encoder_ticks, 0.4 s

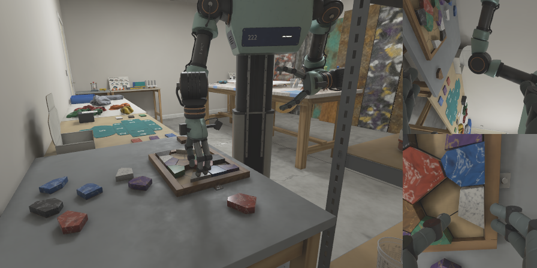R joints 8 13 95 13 -102 -23, 457 -311 56, 0 0 -100, 92 40 0, 51, tips 0 -34 146, 12 34 147, -12 35 147. L joints -41 11 134 89 -83 92, 203 30 252, 0 -99 -15, -4 -15 99, 126, tips 0 75 145, 12 -74 147, -12 -74 147. Torso joints 859. Base. Camera 1082 -313 328, -96 3 -27, 4 100 -3
2134,2197,3128,2198,886,1791,51,0,-34,146,12,34,147,-12,35,147,1581,2173,3577,3064,1108,3092,126,0,75,145,12,-74,147,-12,-74,147,859,0,0,2048

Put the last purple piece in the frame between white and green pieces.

2142,2359,3075,2358,929,1510,77,0,-47,146,12,47,147,-12,47,147,1581,2173,3577,3065,1109,3092,126,0,75,145,12,-74,147,-12,-74,147,859,0,0,2048
